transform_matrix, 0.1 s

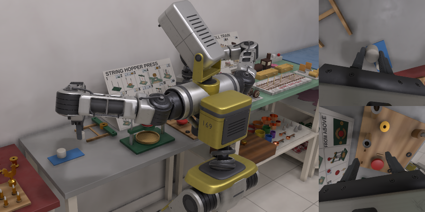R 390 -239 119, 0 0 -100, -86 -50 0, 68. L 428 341 83, 0 0 -100, -82 58 0, 33. Base. Camera -841 935 854, 71 -57 -42, -62 -79 3
right matrix: 0.503 -0.864 0.003 0.390 -0.864 -0.503 0.004 -0.239 -0.002 -0.004 -1.000 0.119; gripper: 0.068
left matrix: -0.578 -0.816 0.001 0.428 -0.816 0.578 0.001 0.341 -0.001 0.000 -1.000 0.083; gripper: 0.033
base: 0.000 0.000 0.000

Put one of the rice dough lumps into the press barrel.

left matrix: -0.679 -0.734 0.001 0.422 -0.734 0.679 0.001 0.297 -0.001 0.000 -1.000 0.107
